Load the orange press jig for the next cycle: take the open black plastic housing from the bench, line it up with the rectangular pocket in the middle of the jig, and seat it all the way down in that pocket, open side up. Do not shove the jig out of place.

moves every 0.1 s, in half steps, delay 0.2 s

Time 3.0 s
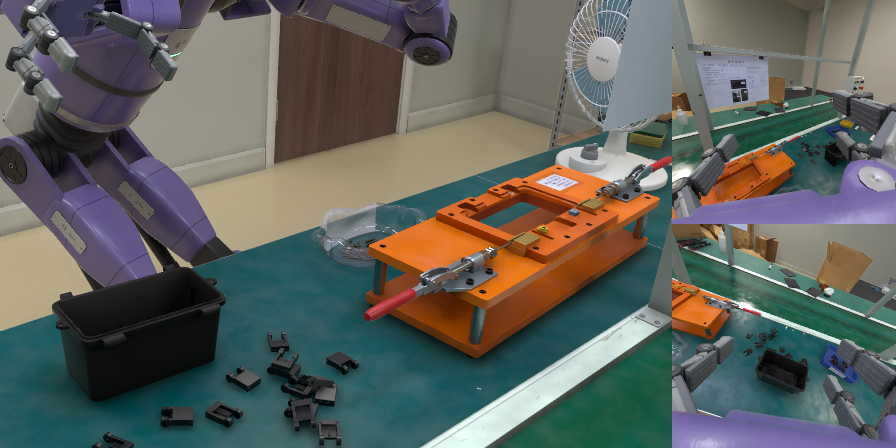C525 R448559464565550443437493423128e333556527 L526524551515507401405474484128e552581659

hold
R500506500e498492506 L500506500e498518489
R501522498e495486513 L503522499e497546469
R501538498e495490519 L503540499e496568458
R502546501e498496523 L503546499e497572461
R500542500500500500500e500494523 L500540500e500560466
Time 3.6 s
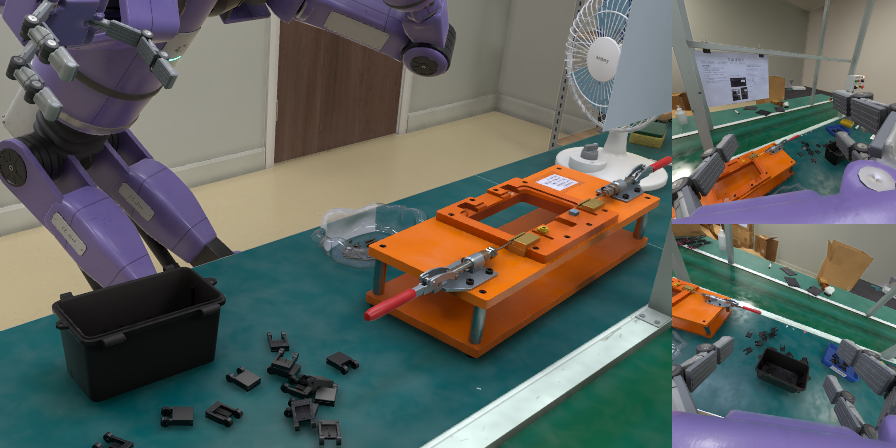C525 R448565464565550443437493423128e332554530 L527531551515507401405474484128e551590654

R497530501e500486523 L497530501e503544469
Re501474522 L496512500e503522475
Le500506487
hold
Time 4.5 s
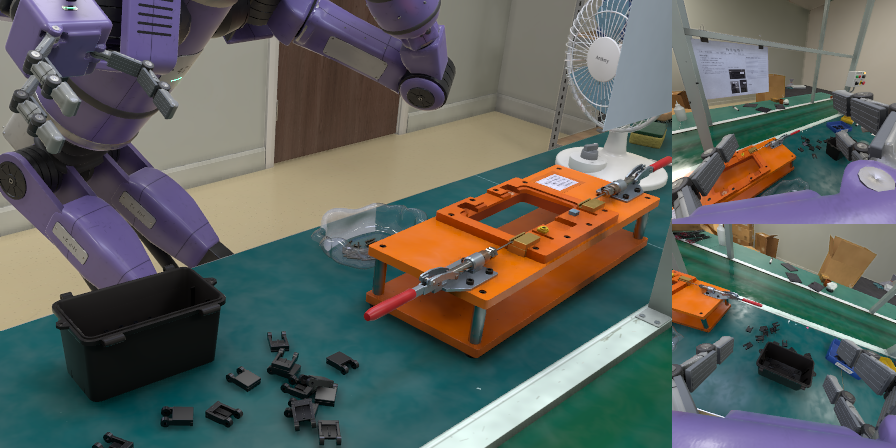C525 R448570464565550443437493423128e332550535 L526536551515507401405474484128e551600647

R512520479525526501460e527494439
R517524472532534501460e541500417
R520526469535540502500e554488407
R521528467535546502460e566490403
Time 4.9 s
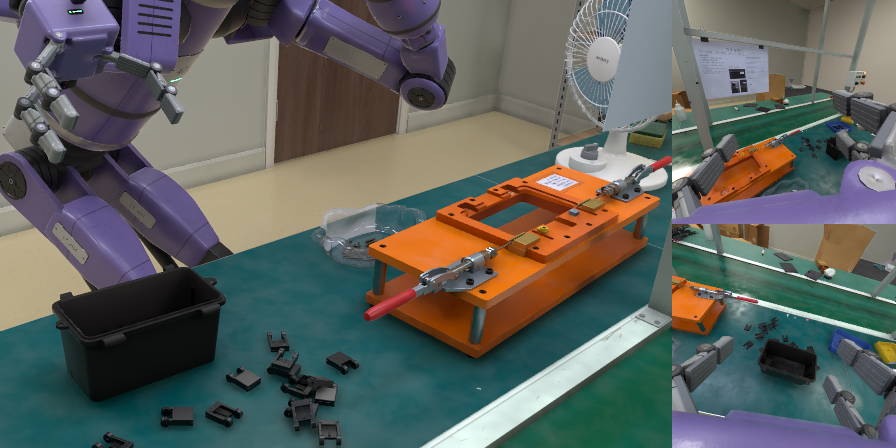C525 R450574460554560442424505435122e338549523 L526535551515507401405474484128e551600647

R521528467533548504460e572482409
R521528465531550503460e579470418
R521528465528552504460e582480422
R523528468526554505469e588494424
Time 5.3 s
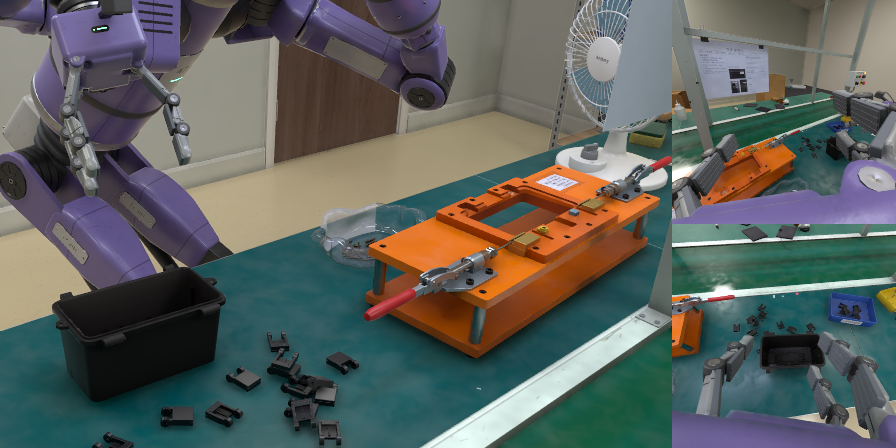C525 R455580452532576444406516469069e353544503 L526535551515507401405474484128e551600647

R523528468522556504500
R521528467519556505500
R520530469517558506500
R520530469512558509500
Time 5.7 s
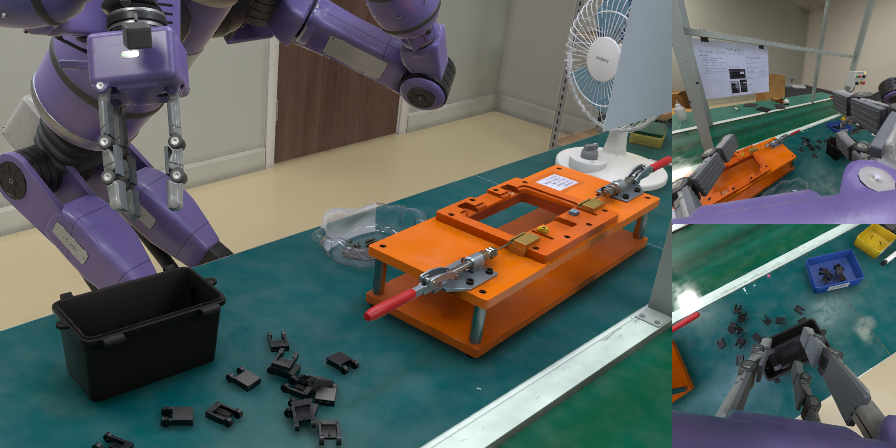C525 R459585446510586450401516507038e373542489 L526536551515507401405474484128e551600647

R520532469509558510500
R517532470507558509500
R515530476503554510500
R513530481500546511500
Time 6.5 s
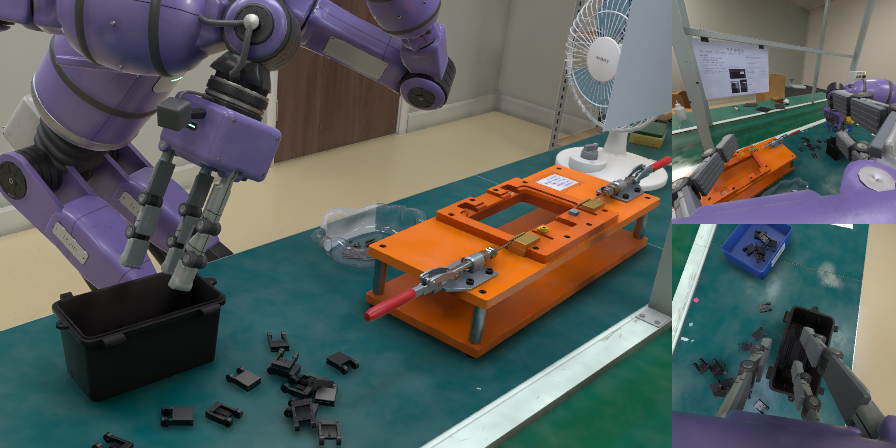C525 R466598435465589470436500576038e407540479 L526536551515507401405474484128e551600647

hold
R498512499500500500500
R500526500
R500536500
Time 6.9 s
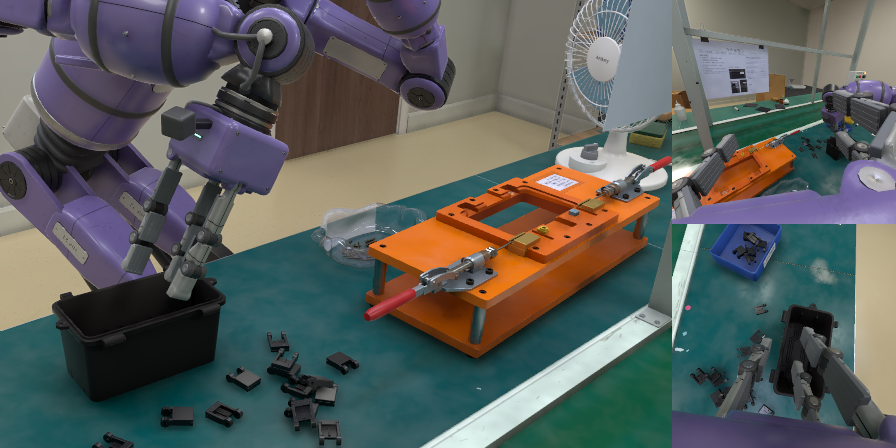C525 R466599435464588470437500578038e408540478 L526536551515507401405474484128e551600647

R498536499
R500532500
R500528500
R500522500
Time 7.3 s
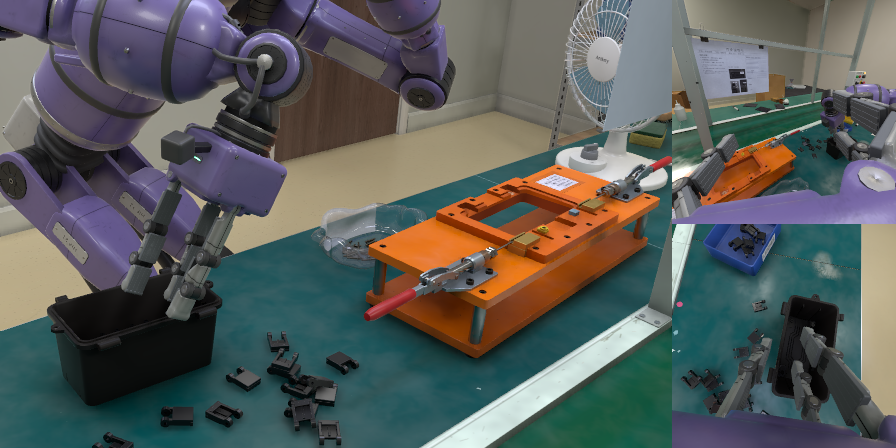C525 R466606435463588470437500578038e409541478 L526536551515507401405474484128e551600647

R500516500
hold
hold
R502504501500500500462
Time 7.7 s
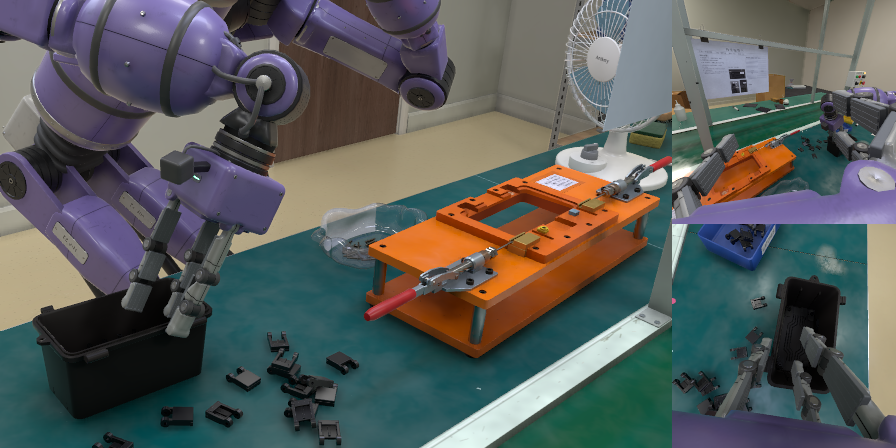C525 R466610435464588470437501578038e409541478 L526535551515507401405474484128e551600647

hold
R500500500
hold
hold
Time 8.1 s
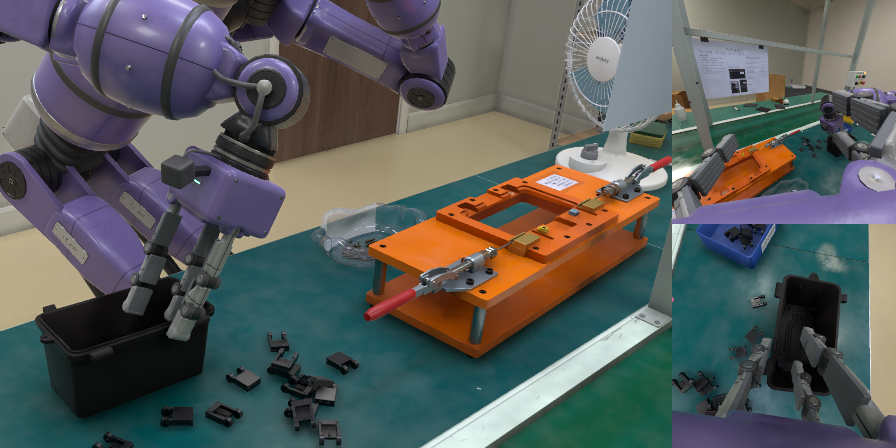C525 R466611435464588470437500578038e409541478 L526536551515507401405474484128e551600647

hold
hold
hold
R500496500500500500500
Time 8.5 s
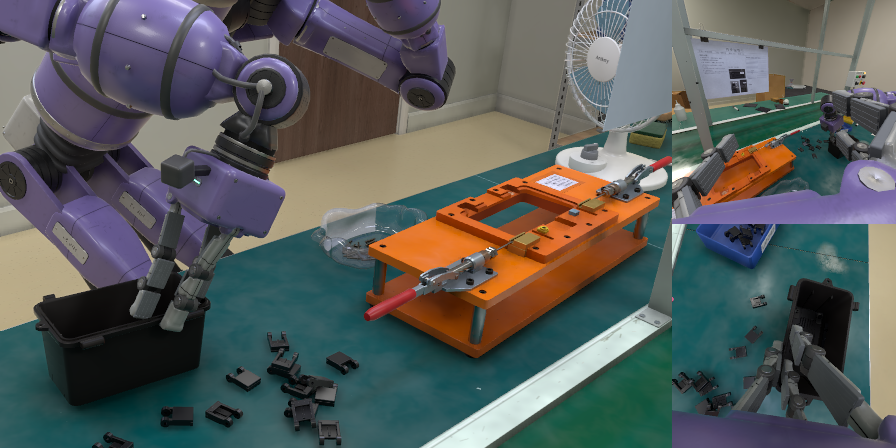C525 R466611435464588470437500578006e409541478 L526536551515507401405474484128e551600647

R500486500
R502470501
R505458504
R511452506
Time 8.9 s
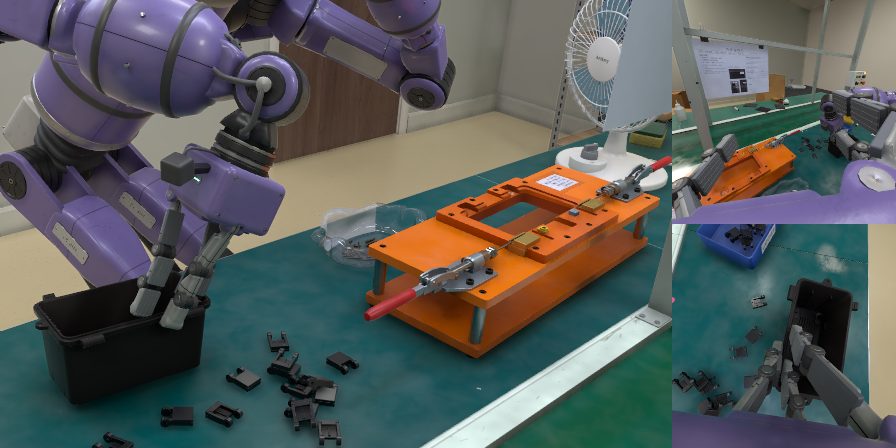C525 R466607435464588470437500578006e409541478 L526536551515507401405474484128e551600647

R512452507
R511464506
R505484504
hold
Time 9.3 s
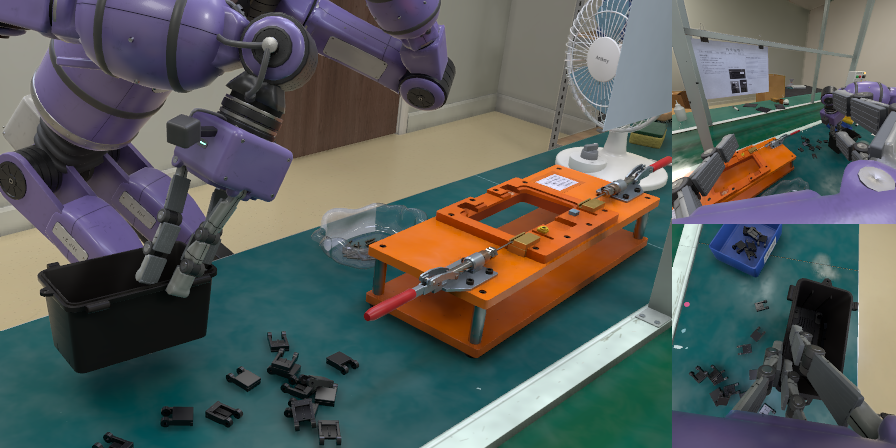C525 R468598437464588470437500578006e410540478 L526536551515507401405474484128e551600647

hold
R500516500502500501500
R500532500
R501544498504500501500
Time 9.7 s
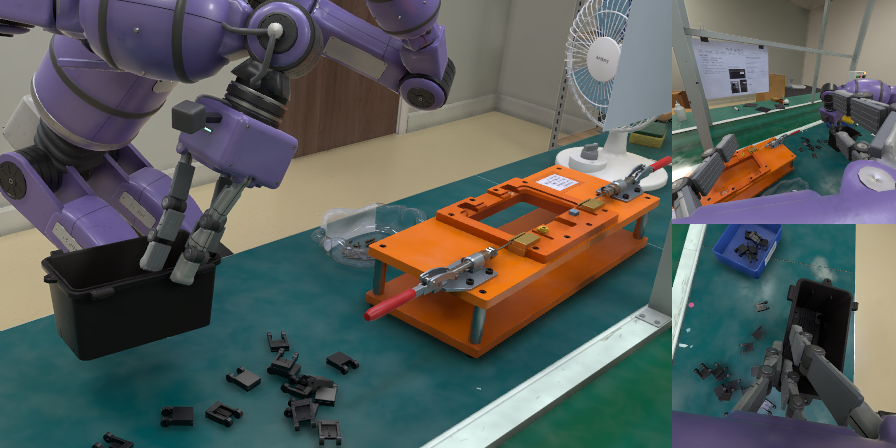C525 R468598437464588470437500578006e410540478 L526536551515507401405474484128e551600647

R503548499504500500500
R501542498
R500530500
R500518500
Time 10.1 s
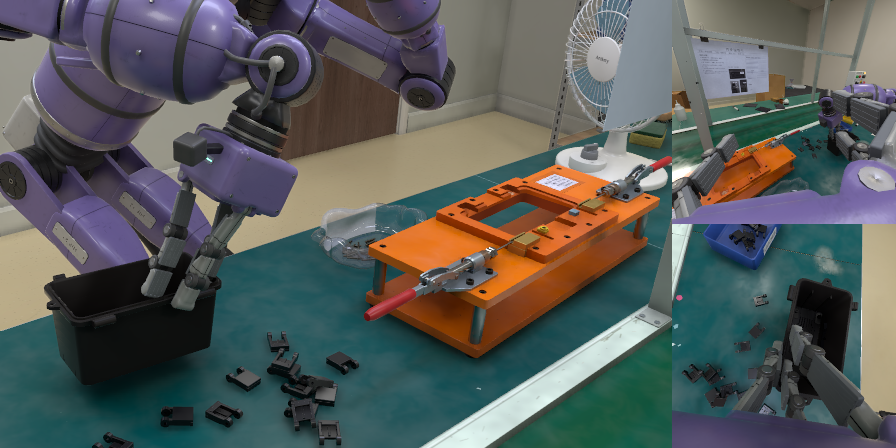C525 R469609436463589473437498578006e412541478 L526536551515507401405474484128e551600647

R500510500502500501520
R500504500
hold
hold
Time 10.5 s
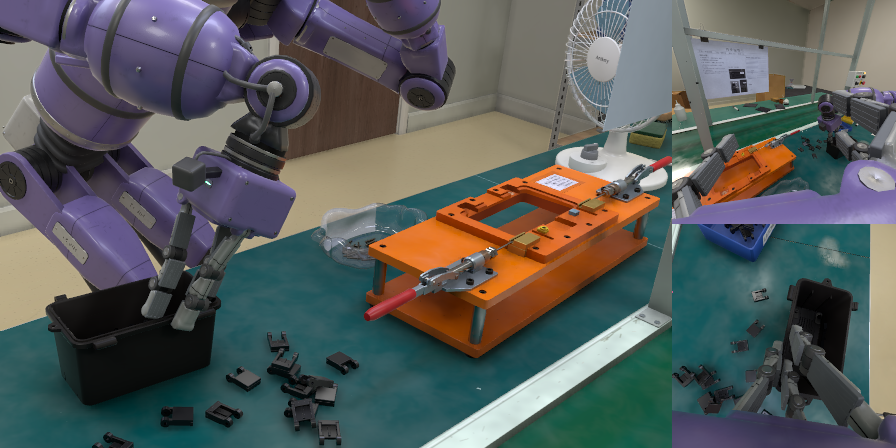C525 R469611436463589473437497578006e412541478 L526536551515507401405474484128e551600647

hold
hold
R498500499
R492498493498500499500
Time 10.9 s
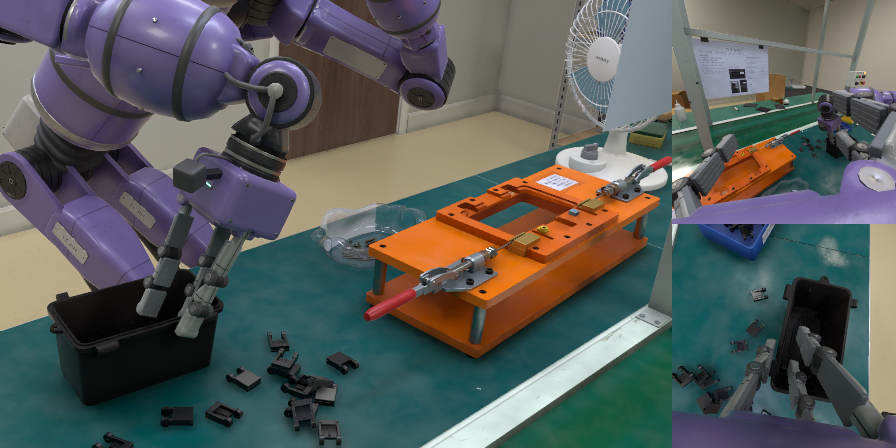C525 R469611436463589473437497578026e412541478 L526536551515507401405474484128e551600647

R484498486496502499500
R480498484496504500500
R483498487496504500500
R492498493
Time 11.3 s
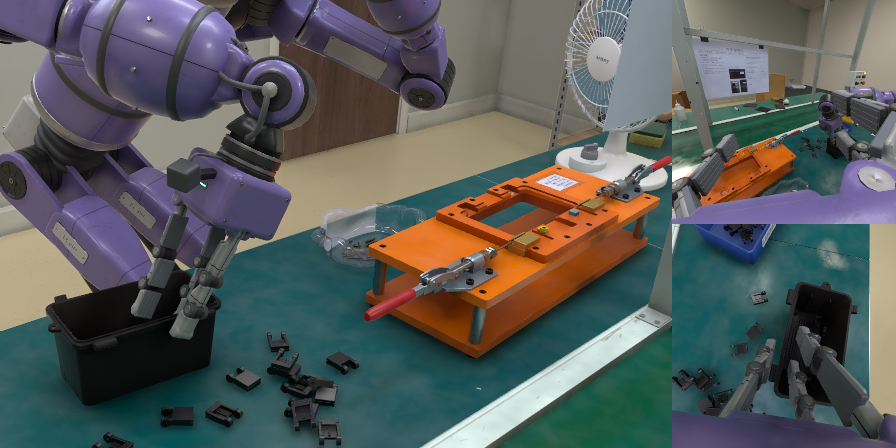C525 R466611434463589472438499579026e410541478 L526536551515507401405474484128e551600647

hold
R500500500
hold
R500500500500500500474
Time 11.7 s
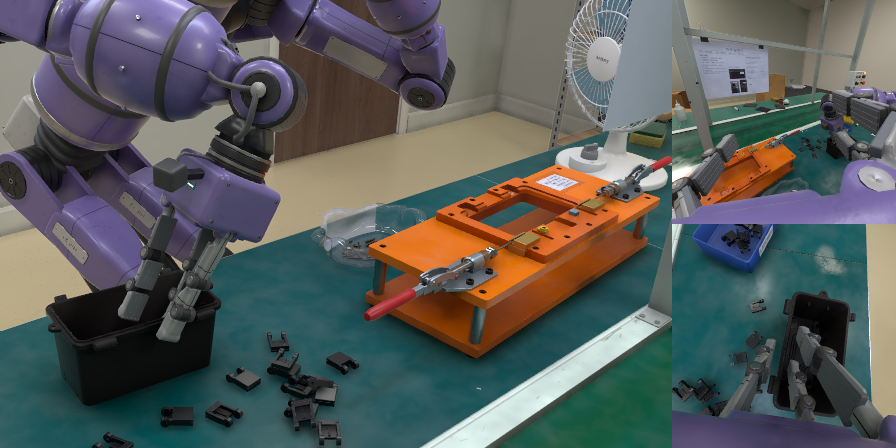C525 R465611433463588472439500579026e410541478 L526536551515507401405474484128e551600647

hold
hold
hold
hold
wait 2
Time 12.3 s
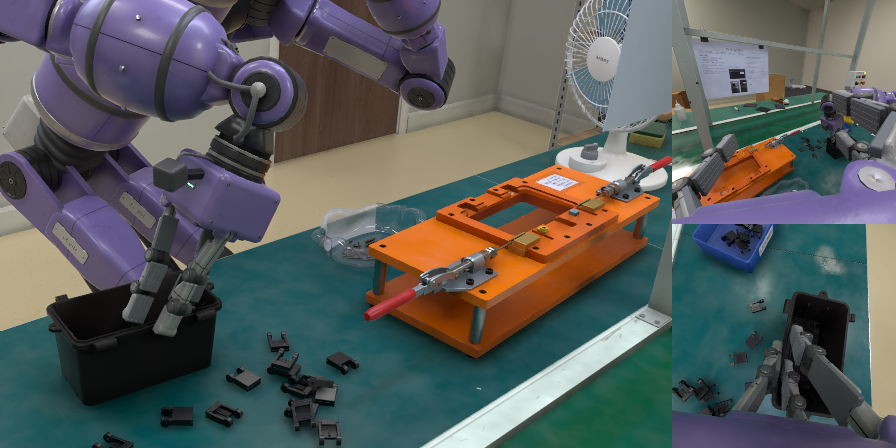C525 R465611433463588472439500579006e409541478 L526536551515507401405474484128e551600647

hold
R500500500
R500492500
R502480501
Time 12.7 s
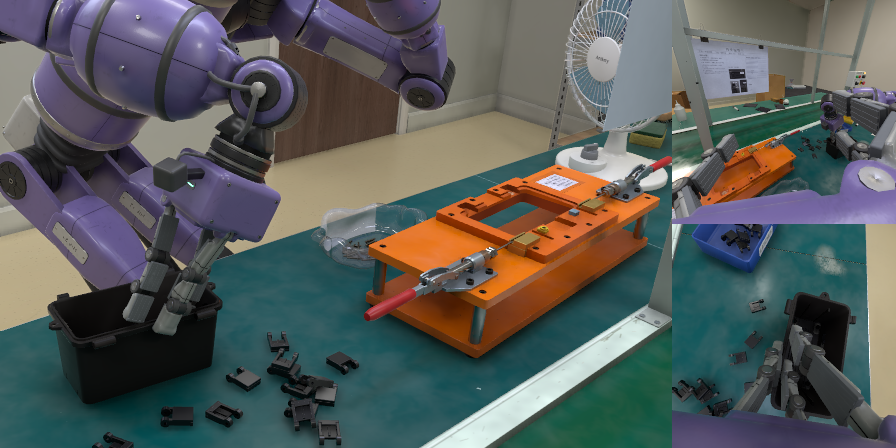C525 R465611433463588472439499579006e410541478 L526536551515507401405474484128e551600647

R503464503
R507454505
R511452506
R512456507
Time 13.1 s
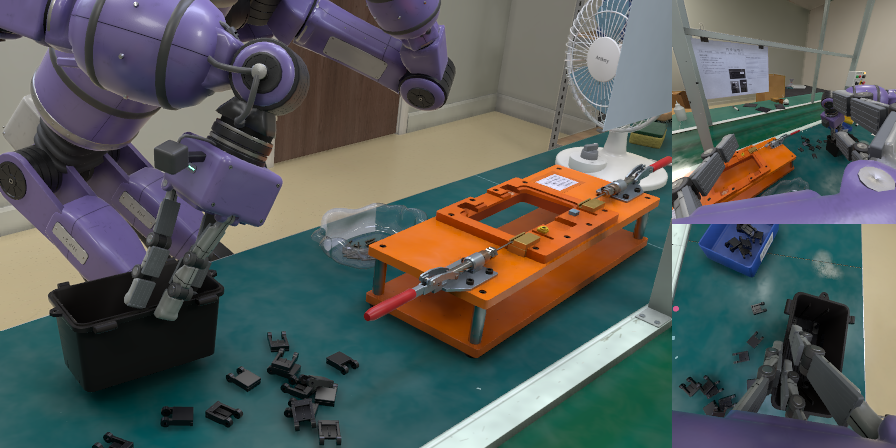C525 R465604434463588471439500579006e409540478 L526536551515507401405474484128e551600647

R509474505
R503492503
hold
hold
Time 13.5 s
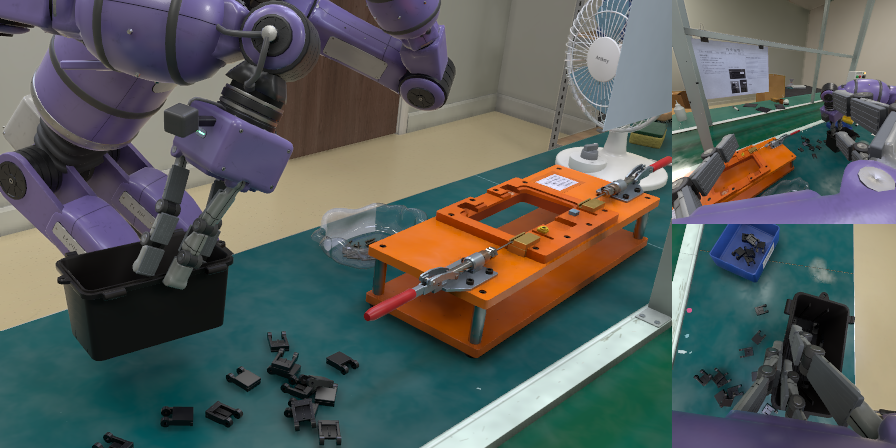C525 R467598435463588471439500579006e410539478 L526536551515507401405474484128e551600647

R505500504500512500500
R510498508500524500500
R514498514500536500500
R516500519500546500500
R517500523500554500500
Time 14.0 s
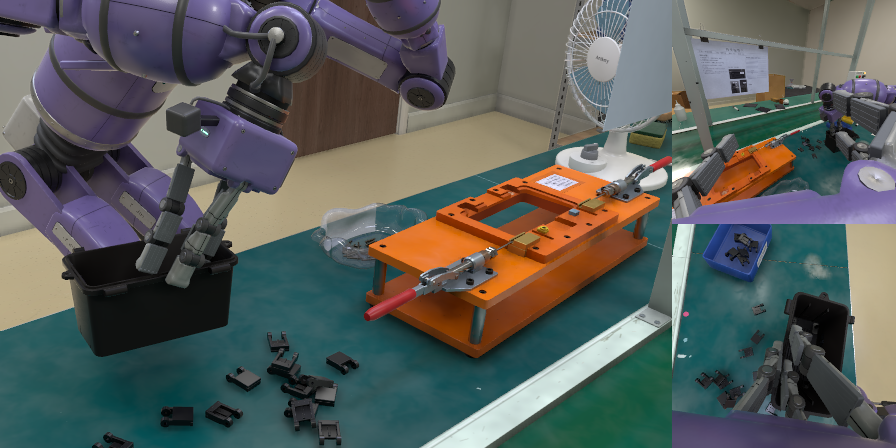C525 R469598437459589478453500588006e415539478 L526536551515507401405474484128e551600647

R516498527499558502500
R515496533500558500500
R517496536500558500500
R515496540502560501500
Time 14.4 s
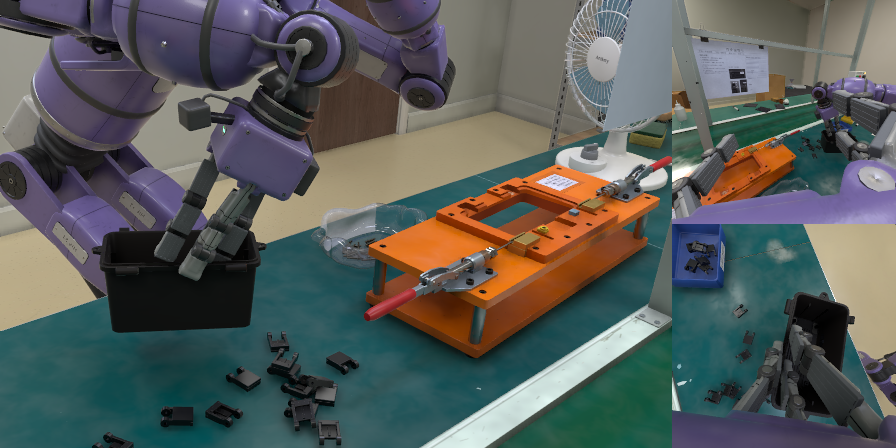C525 R472597442453588495489500599006e424539479 L526536551515507401405474484128e551600647

R514496542502560501500
R517494547503558499500
R517490553503558499500
R517486558503560499500
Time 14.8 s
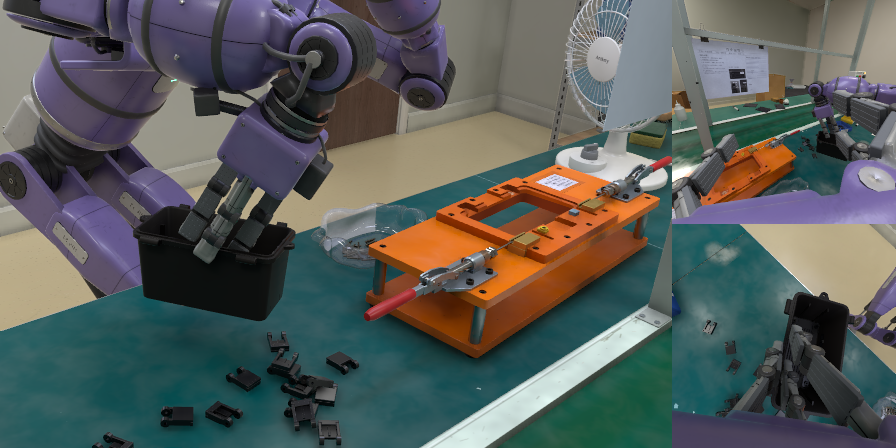C525 R475597451456588516533500594006e427539479 L526536551515507401405474484128e551600647

R522486561503560499500
R526484569503560499500
R530480575503560497500
R538472582501560496500
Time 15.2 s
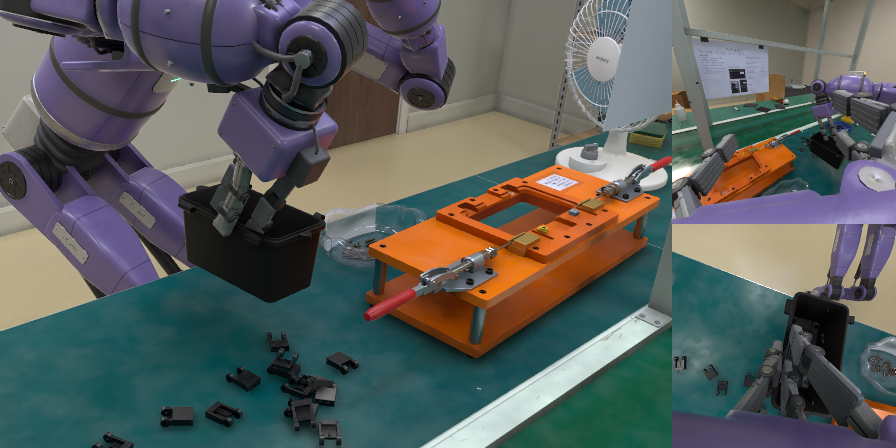C525 R480594464468588534571498571006e422538479 L526536551515507401405474484128e551600647

R547468586501558496500
R558464585503552497500
R566464580503546499500
R577466573501540498500
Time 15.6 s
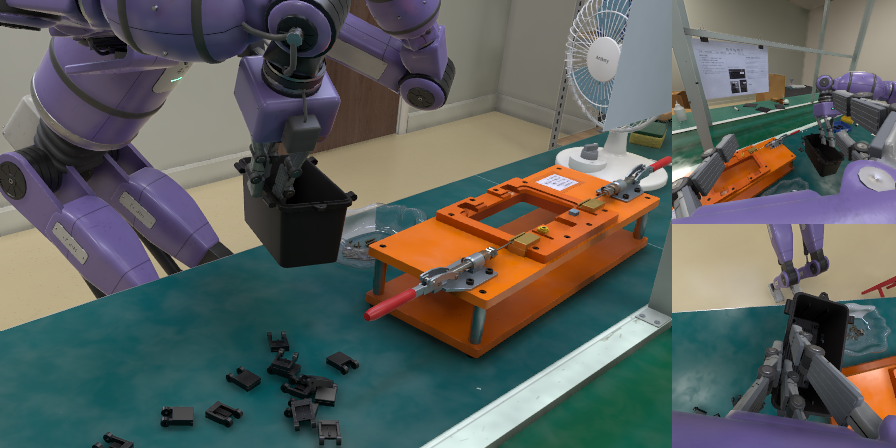C525 R488588482487589544594497534006e416537479 L526536551515507401405474484128e551600647

R584468567501536498500
R591472559501534498500
R598478553501534498500
R602488548501534498500e557494508
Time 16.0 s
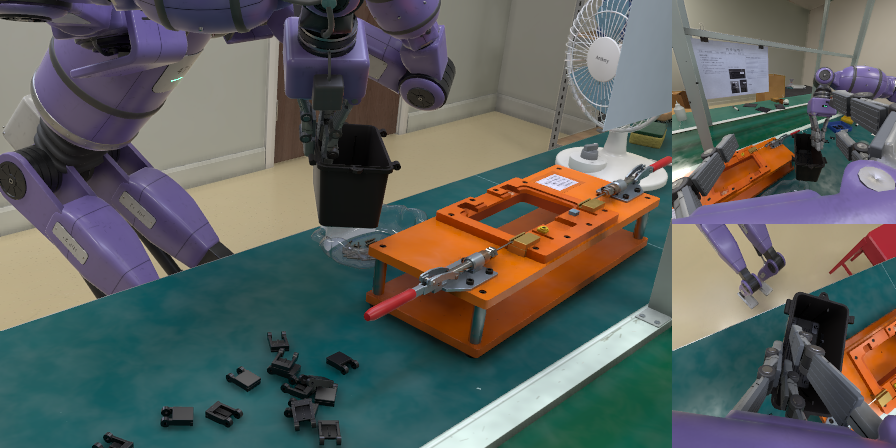C525 R505581497501588547600497504006e423534480 L526536551515507401405474484128e551600647

R604494543499536497500e559498509
R603500538499538497500e562496512
R606502537499538497500
R607508533499540497500
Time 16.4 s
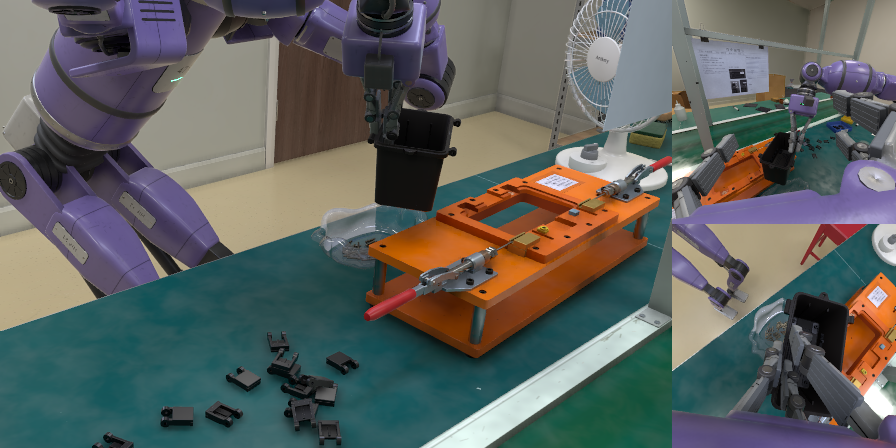C525 R527578508513588545598497478006e437532483 L526536551515507401405474484128e551600647

R608512531500542496500
R598514528500538496500
R587514524499534497500
R568512517499528497500
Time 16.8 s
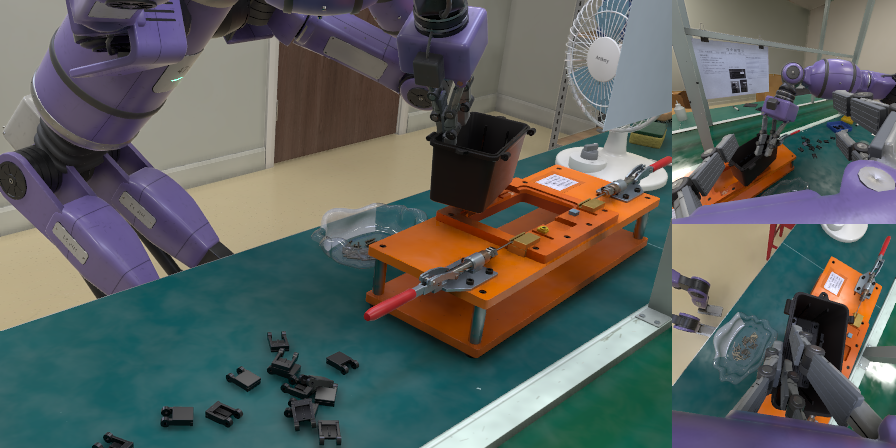C525 R549580515526588539587497450006e451530488 L526536551515507401405474484128e551600647

R549508512497520497500
R526504505499510497500
hold
hold
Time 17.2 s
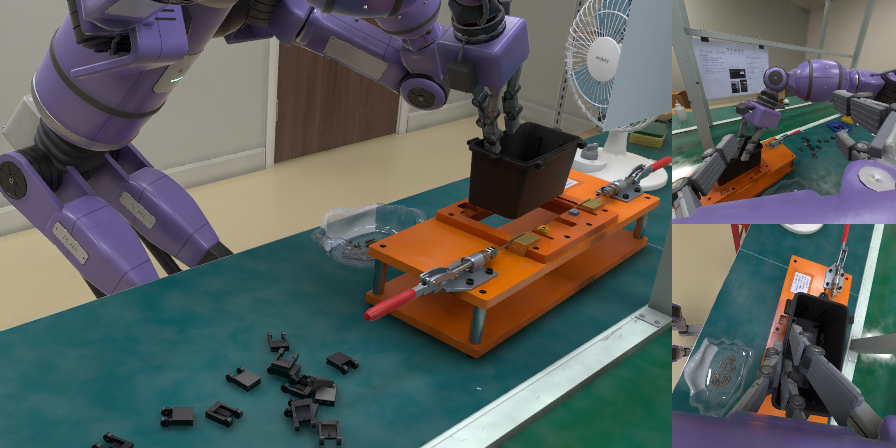C525 R562583519533588533576496435005e458529492 L526536551515507401405474484128e551600647

hold
R500508500496502499500
R499518502495502496500e494506493
R499530502e496512492
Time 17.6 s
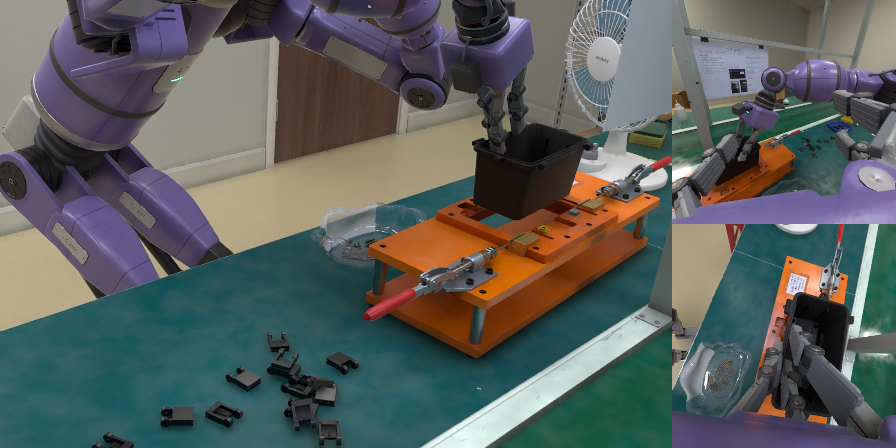C525 R563583519533588533576496435005e458529492 L526536551515507401405474484128e551600647

R500538500e498516493
R500544500
R500546500
R500546500
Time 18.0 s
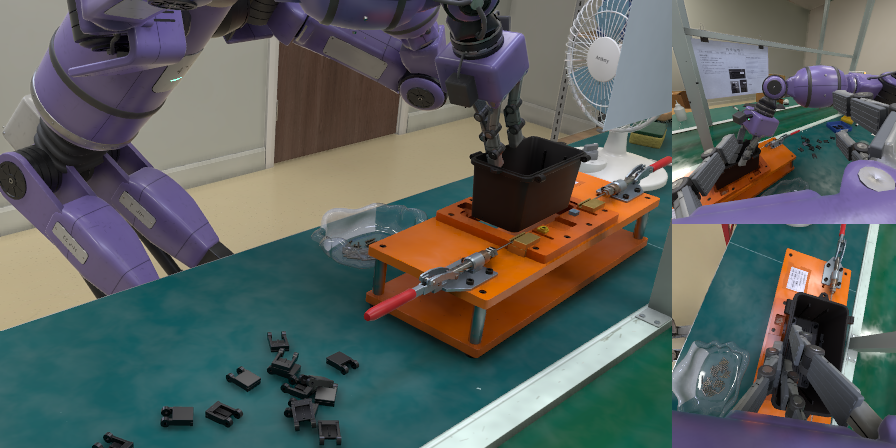C525 R563590519535588531575494434005e457532490 L526536551515507401405474484128e551600647

R500544500
R499538497
R500528500
R500520500
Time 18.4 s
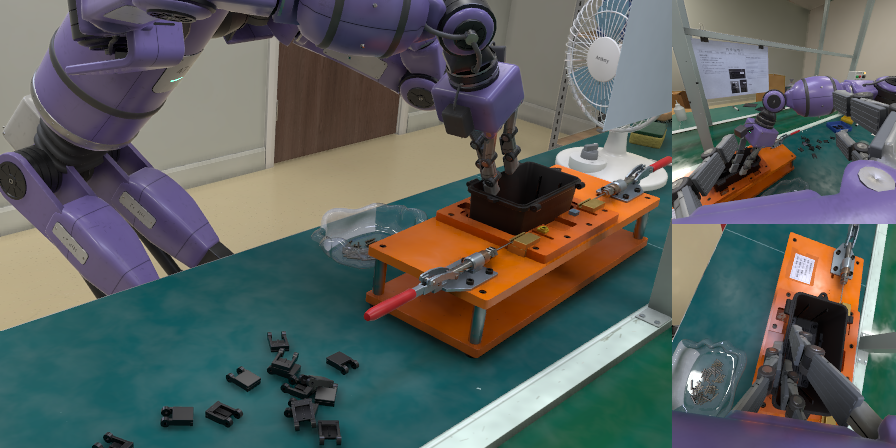C525 R563600519535588531575494434005e458535490 L526536551515507401405474484128e551600647

R500516500
R500510500
R500506500
hold
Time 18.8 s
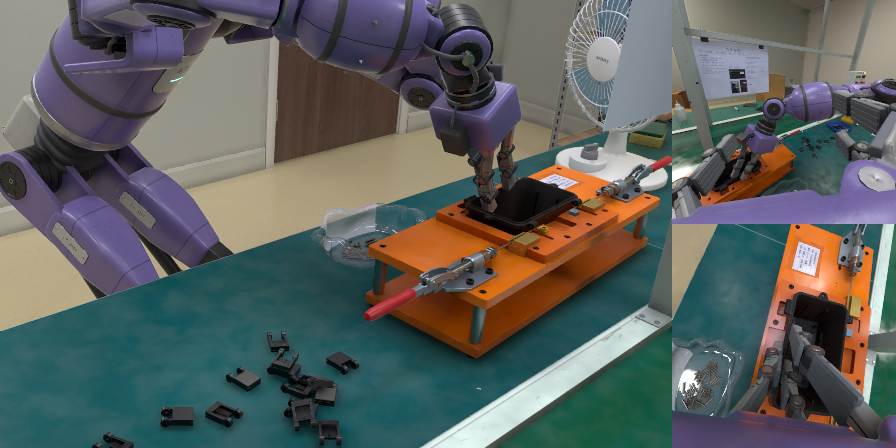C525 R563604519535588531575494434005e458536490 L526536551515507401405474484128e551600647

hold
hold
R499500502500502500500
R499502502498502499520
hold
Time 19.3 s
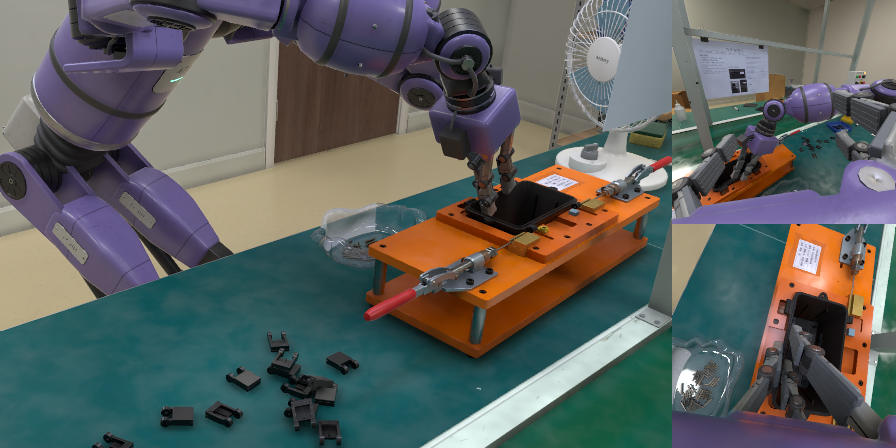C525 R563605519535588531575494434005e458536490 L526536551515507401405474484128e551600647

hold
hold
R498502499
hold
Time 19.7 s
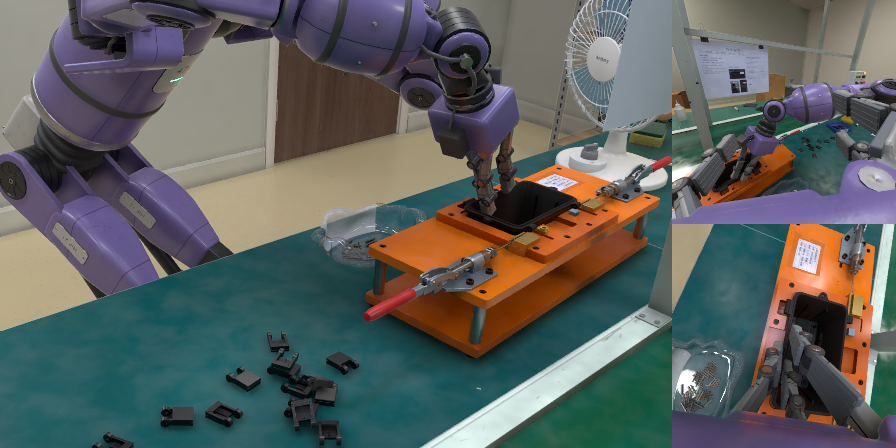C525 R563605519536588530574493434012e458536490 L526536551515507401405474484128e551600647

hold
R501502498
R501500498
hold
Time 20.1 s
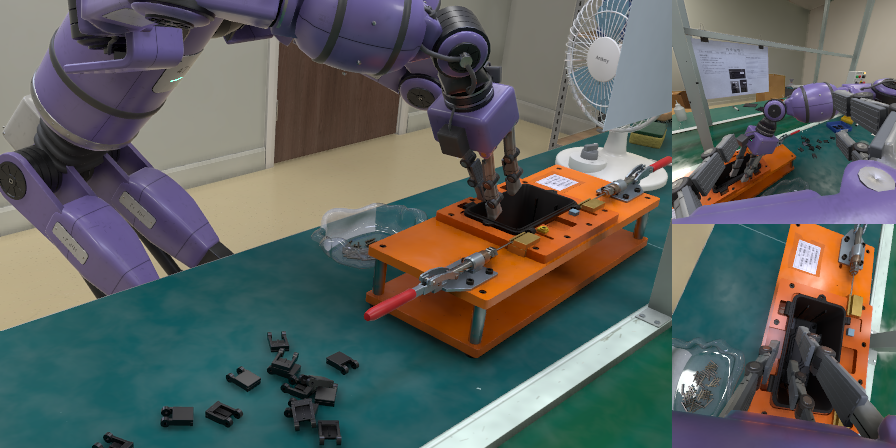C525 R562604519536588531575493434025e458536489 L526536551515507401405474484128e551600647

R500498500
R500488500
R500472500500500500540
R494448498500500500540
